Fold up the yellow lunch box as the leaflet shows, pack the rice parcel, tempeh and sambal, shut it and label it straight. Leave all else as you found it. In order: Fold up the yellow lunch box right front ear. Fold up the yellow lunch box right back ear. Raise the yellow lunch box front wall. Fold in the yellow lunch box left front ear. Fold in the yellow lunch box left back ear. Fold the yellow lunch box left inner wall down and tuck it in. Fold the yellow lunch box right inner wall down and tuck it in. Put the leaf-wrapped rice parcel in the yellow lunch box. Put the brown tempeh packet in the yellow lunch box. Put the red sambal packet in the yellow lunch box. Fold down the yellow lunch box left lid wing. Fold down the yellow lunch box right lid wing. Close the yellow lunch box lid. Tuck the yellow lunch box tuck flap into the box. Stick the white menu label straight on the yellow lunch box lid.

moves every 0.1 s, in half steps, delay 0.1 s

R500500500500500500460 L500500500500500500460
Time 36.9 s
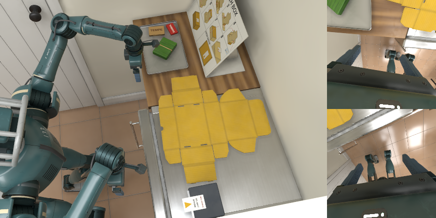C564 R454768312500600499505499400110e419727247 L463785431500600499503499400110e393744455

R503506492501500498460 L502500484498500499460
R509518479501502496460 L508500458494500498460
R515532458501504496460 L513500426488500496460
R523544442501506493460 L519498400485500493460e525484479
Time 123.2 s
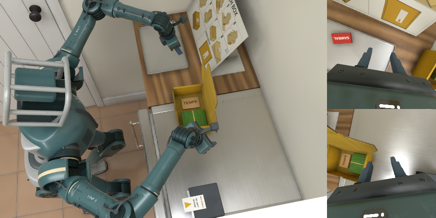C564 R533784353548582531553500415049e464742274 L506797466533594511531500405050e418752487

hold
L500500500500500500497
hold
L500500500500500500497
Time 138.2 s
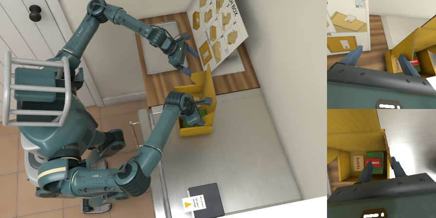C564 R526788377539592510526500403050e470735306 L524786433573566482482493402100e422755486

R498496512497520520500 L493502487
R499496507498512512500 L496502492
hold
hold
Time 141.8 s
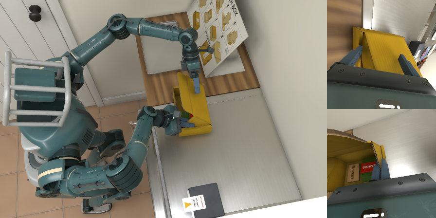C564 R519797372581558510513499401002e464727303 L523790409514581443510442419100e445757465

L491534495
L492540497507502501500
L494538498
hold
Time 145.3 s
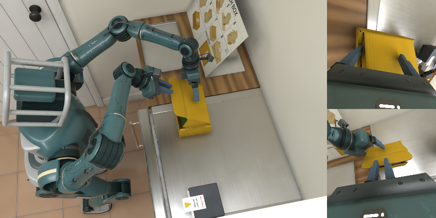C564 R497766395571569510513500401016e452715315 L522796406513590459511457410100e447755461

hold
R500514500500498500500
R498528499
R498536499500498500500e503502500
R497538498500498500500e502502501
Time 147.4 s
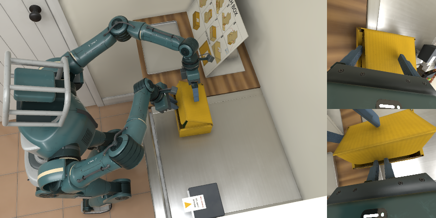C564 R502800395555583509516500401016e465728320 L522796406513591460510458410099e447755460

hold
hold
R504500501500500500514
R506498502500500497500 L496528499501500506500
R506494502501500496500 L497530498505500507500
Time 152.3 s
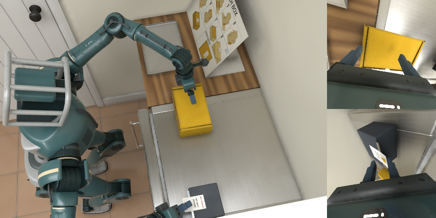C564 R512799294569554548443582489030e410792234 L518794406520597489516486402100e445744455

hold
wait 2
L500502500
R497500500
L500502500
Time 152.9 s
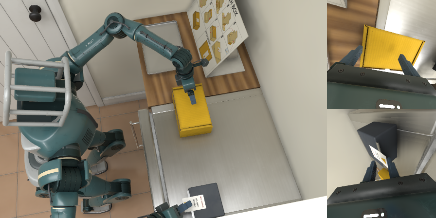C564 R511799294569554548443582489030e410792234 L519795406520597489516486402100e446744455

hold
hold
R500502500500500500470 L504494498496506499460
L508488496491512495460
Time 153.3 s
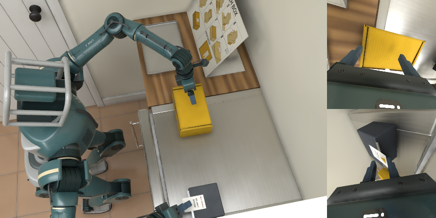C564 R511799294569554548443582489028e410792234 L519795406520597489515486402100e446744455

R500500500 L510486497489516494460
L510486497489518494460
L512484494489518494460
R501498498 L514486496488520493460
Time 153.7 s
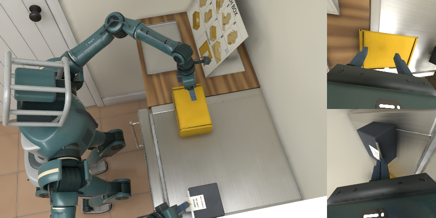C564 R511799294569554548443582489000e410792234 L521791405522595477501476403064e445746457

R503484500 L515492494483524492460
R506468502 L515496494482528491460
R509452502 L516498492482530491460
R511444506 L516498492482530491463
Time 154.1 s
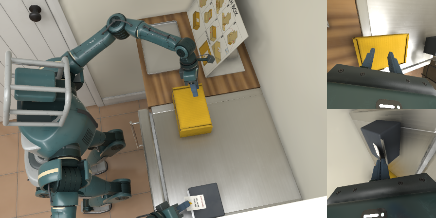C564 R512793294569554548443582489000e412789233 L524789404522589461480465409028e447752460

R516444528 L515498494482528491500
R519448553 L511500496485522493500
R521462583500500497500 L507500498491514495500
R522476604
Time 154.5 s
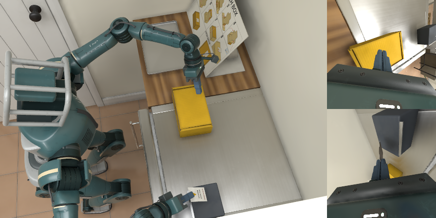C564 R516782305569554548444582489000e422777234 L527789403519583448463457418000e448757460

R523486613500500500500
R523484613e579410542
R517488613e574410551
R511492611501502498500
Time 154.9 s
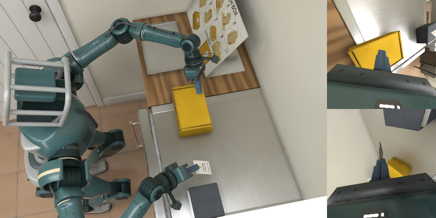C564 R520779326569554547444582489000e435763239 L527789402519583448463457418000e448757460

R506498612
R500502610
R492508606e560452576
R488512605e556456583
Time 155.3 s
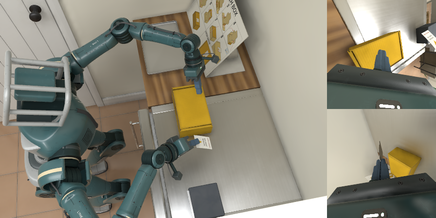C564 R521779350570554547444582490000e450748253 L527789403519583448463457418000e448757460

R486512604e554466586
R486512604502502501500e552474592
R486514604e548480597
R486514601e541484596
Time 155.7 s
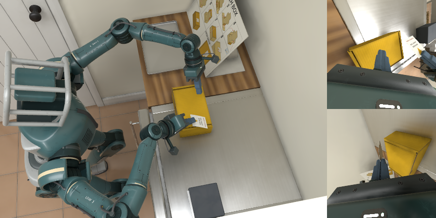C564 R518782373570554546443582491000e462740272 L527789403519583448463457418000e448757460

R488512585
R491508562
R497504533
hold
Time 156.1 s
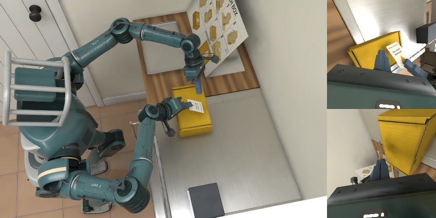C564 R516785390571554546443582491000e469738291 L527789403519583448463457418000e448757460

hold
hold
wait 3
R501498498
hold
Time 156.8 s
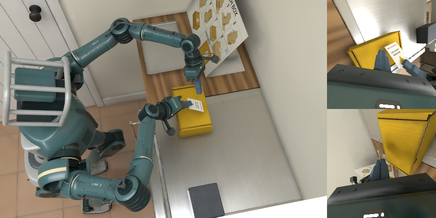C564 R516785389570554546444582491000e469738291 L527789403519583448463457418000e448757460

hold
hold
R496514502
R493526502
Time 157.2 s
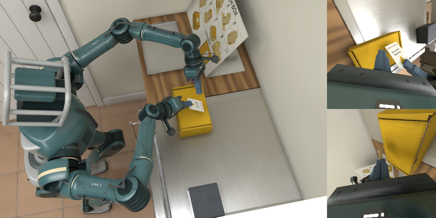C564 R516784389571554546444582491000e469738291 L527789403519583448463457418000e448757460

R494532501
R493528499 L500500497
R488526498e503506505 L501504483
R487524497 L503510467
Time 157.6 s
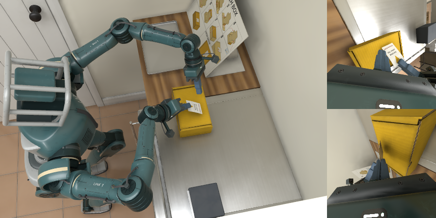C564 R515791389570554546443582491000e471741291 L527789402519583448463457418000e449757459

R488524498 L505514455e510496477
R490526497 L506514451
R491526498 L505518455
R493524499 L503526464
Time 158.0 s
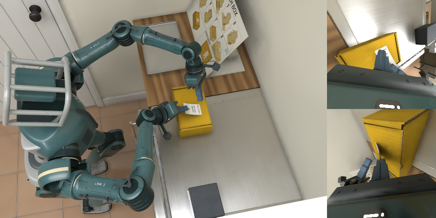C564 R512795389571554546444582491000e472742292 L528791394519583448463457418000e451757456

R496514499 L503530474
L504532483
L502524491
L500520497
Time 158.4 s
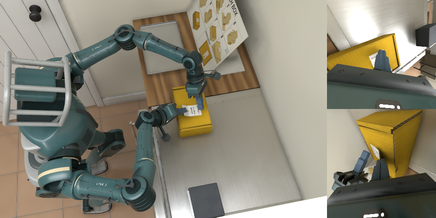C564 R511799389571554546444582491000e473744292 L528797388519583448463457418000e453760453

L500516500
L500512500
L500510500
hold
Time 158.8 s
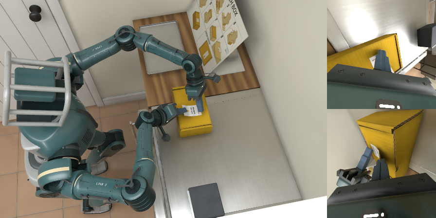C564 R512798389571554546444582491000e473744292 L528800387519583448463457418000e453761453

hold
R502494501499500502520
R504488501
R504488501
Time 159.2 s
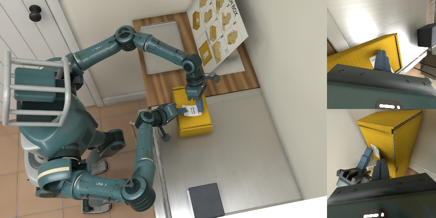C564 R512798389570554546443582490004e473744292 L528800387519583448463457418000e453761453

R498496499
R483498496
R471498492497500500500
R481498482486494504500
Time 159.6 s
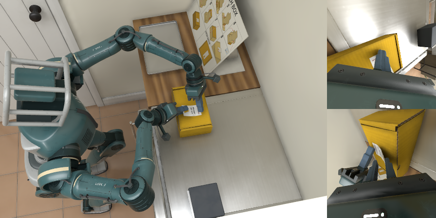C564 R510796389570554546443582490020e472743291 L528800387519583448463457418000e453761453

R499498469474488510500e474464482
R517498460464482513500e469458481
R525496456459480513500
R529496454458480515500
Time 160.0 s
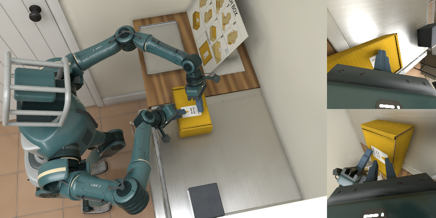C564 R510796381562568540440573468020e466735288 L528800387519583448463457418000e453761453

R531498455460480514500
R531512468471484510500
R529526482482490506500
R518530494490496503500
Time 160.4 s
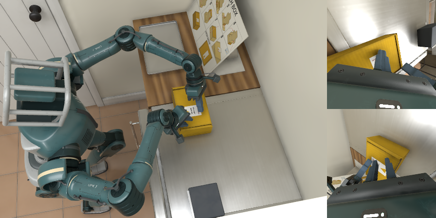C564 R516797374551581528440557444020e467735288 L528800387519583448463457418000e453761453

R507526498
R500522500
R500524500 L497510500
R501524498 L487510497502500501500
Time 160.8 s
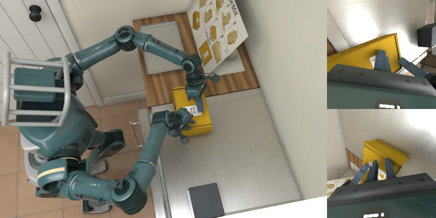C564 R518800373551582527440556442019e467736289 L528800387519583448463457418000e453761453

L475510496
R501522498499500504500 L464512494e486492524
L461512492e483488525
L461512492
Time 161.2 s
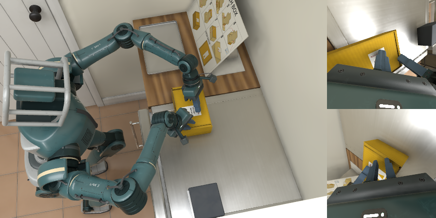C564 R518800373550582527440556442019e468736289 L524800387521583448463458417000e450759458

L461512492
L461512492
L461512492
L463512491
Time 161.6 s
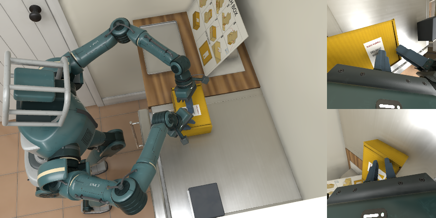C564 R517800373550582527440556442019e468736289 L516800386521583448463458417000e447758463

L466510491
R503522500 L477510494
hold
hold
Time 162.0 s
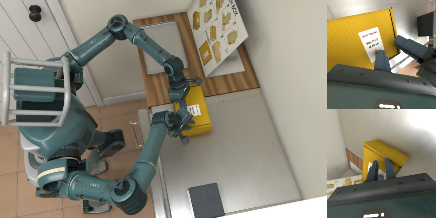C564 R517800373550582527440556442019e468736289 L511801385521583449463458417000e445758465

hold
R503504500499500502540 L497486498500502503540
R501484496499500502540 L495464503500502503540
R497460478500500500540 L489446530499500502540e478474518
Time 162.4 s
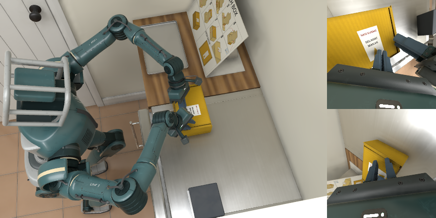C564 R518799373549583527440555442030e467736288 L511797385519584448463458417012e445756465

R491442454501502498540 L477442558500500500540
R485440439501500498540 L469444575500500500540
R483446428500500500532e458492431 L465450582500500500540
R484450424e455498431 L465452585500500500540
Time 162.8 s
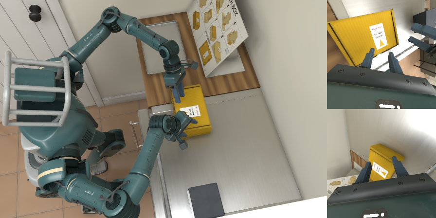C564 R515788363550582527440555442061e462734280 L506787397519583448463457417043e439753471

R483452428e459506436 L464454581500500500532
R488462442e466508450 L470462566
R491474460 L480474548
R496486479 L490488528500500503500
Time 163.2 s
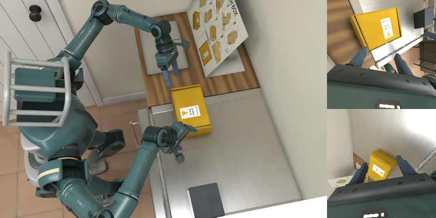C564 R512778348550582527440555442080e452735265 L499777414520583448463457418080e427752482

R499496492
L500500500
hold
hold
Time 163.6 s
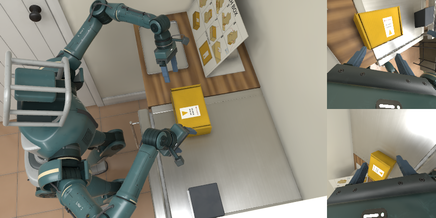C564 R512778347550582527440555442080e452735264 L498777415519583448463457418080e426752482

hold
hold
hold
hold
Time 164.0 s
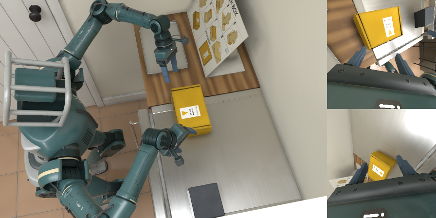C564 R512778347550582527440555442080e452735264 L498777415519583448463457418080e426752482

hold
hold
hold
hold
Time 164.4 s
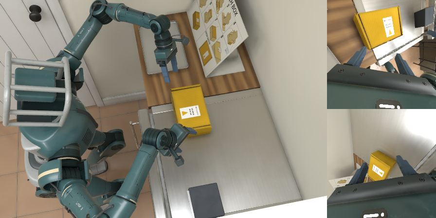C564 R512778347550582527440555442080e452735264 L498777415519583448463457418080e426752482

done
